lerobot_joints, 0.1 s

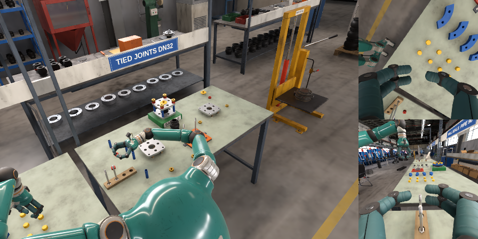R joints 75 56 -53 87 157 -48 8, 541 -10 197, -2 100 -10, 100 2 -1, 24, tips 0 -21 129, 12 20 130, -12 20 130. L joints 144 102 -114 100 -69 95 58, 424 440 227, 0 -1 -100, 81 59 0, 24, tips 0 22 129, 12 -20 130, -12 -20 131. Torso joints 440. Base. Camera -479 321 1111, 64 -51 -57, -65 -76 -5
{"right_j1.pos": 75.5, "right_j2.pos": 56.1, "right_j3.pos": -52.7, "right_j4.pos": 87.0, "right_j5.pos": 157.1, "right_j6.pos": -47.9, "right_j7.pos": 7.9, "right_grip.pos": 19, "right_thumb_x.pos": 0.0, "right_thumb_y.pos": -21.0, "right_thumb_z.pos": 129.2, "right_index_x.pos": 11.5, "right_index_y.pos": 19.9, "right_index_z.pos": 130.1, "right_middle_x.pos": -11.5, "right_middle_y.pos": 19.9, "right_middle_z.pos": 130.1, "left_j1.pos": 144.1, "left_j2.pos": 102.4, "left_j3.pos": -114.5, "left_j4.pos": 100.1, "left_j5.pos": -69.4, "left_j6.pos": 95.1, "left_j7.pos": 58.4, "left_grip.pos": 19, "left_thumb_x.pos": 0.0, "left_thumb_y.pos": 21.6, "left_thumb_z.pos": 129.5, "left_index_x.pos": 11.5, "left_index_y.pos": -20.0, "left_index_z.pos": 130.3, "left_middle_x.pos": -11.5, "left_middle_y.pos": -19.9, "left_middle_z.pos": 130.6, "t1.pos": 440.4, "forward.pos": 0.0, "left.pos": 0.0, "turn_left.pos": 0.0}

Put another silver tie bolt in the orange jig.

{"right_j1.pos": 75.5, "right_j2.pos": 56.1, "right_j3.pos": -52.7, "right_j4.pos": 86.9, "right_j5.pos": 157.1, "right_j6.pos": -48.0, "right_j7.pos": 7.9, "right_grip.pos": 19, "right_thumb_x.pos": 0.0, "right_thumb_y.pos": -20.7, "right_thumb_z.pos": 128.6, "right_index_x.pos": 11.5, "right_index_y.pos": 20.2, "right_index_z.pos": 130.2, "right_middle_x.pos": -11.5, "right_middle_y.pos": 20.2, "right_middle_z.pos": 130.2, "left_j1.pos": 144.1, "left_j2.pos": 102.3, "left_j3.pos": -114.5, "left_j4.pos": 100.0, "left_j5.pos": -69.3, "left_j6.pos": 95.1, "left_j7.pos": 58.4, "left_grip.pos": 19, "left_thumb_x.pos": 0.0, "left_thumb_y.pos": 21.5, "left_thumb_z.pos": 129.5, "left_index_x.pos": 11.5, "left_index_y.pos": -20.1, "left_index_z.pos": 130.2, "left_middle_x.pos": -11.5, "left_middle_y.pos": -20.3, "left_middle_z.pos": 130.4, "t1.pos": 440.4, "forward.pos": 0.7, "left.pos": 8.3, "turn_left.pos": -0.2}
